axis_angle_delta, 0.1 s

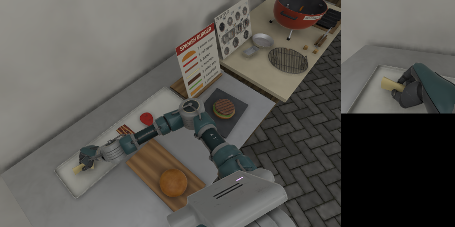R 573 153 27, -1 58 -81, 100 2 0, 0, tips 17 38 123, 17 53 124, 6 45 63, -10 43 56, -22 42 51. Base. Camera 127 94 878, 40 -40 -83, -66 -75 4

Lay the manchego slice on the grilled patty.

position: -0.3 -0.9 2.6; rotation: -0.69 -0.56 0.46 0.2; gripper: 0.0; thumb: -0.1 0.8 -0.2; index: 0.1 -0.7 -0.2; middle: 0.0 0.0 0.0; ring: 0.0 0.0 0.0; little: 0.0 0.0 0.0
base: 0.0 0.0 0.0
